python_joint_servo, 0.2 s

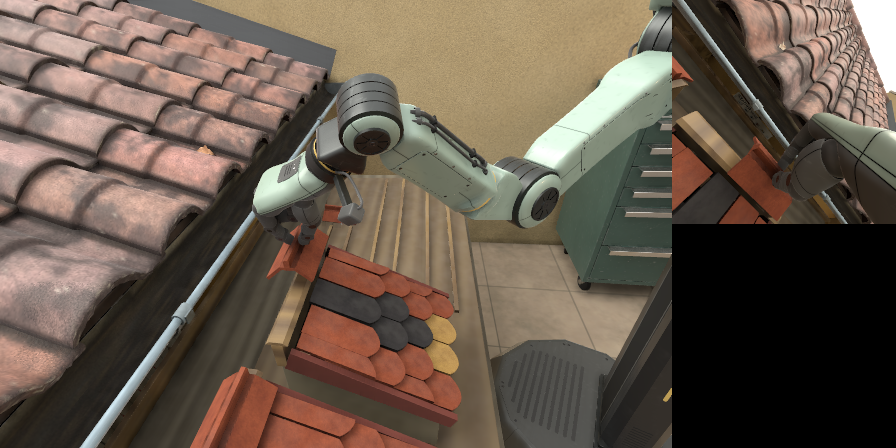R joints -61 59 72 -38 -101 13, 548 571 1126, 20 -29 -94, 91 41 7, 0, tips 19 44 149, 22 68 150, 8 54 76, -14 52 68. Torso joints 604. Base. Camera 194 919 1468, 51 -66 -55, -83 -55 -10
arm.servo_j([-1.063, 1.036, 1.250, -0.670, -1.767, 0.221])
arm.gripper.move(0.000)
arm.move_thumb(0.019, 0.044, 0.149)
arm.move_index(0.022, 0.068, 0.150)
arm.move_middle(0.008, 0.054, 0.076)
arm.move_ring(-0.014, 0.052, 0.068)
torso.move(0.604)
base.move(0.000, 0.000, 0.000)

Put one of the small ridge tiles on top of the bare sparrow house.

arm.servo_j([-1.125, 1.103, 1.088, -0.689, -1.717, 0.324])
arm.move_thumb(0.022, 0.057, 0.145)
arm.move_index(0.024, 0.057, 0.146)
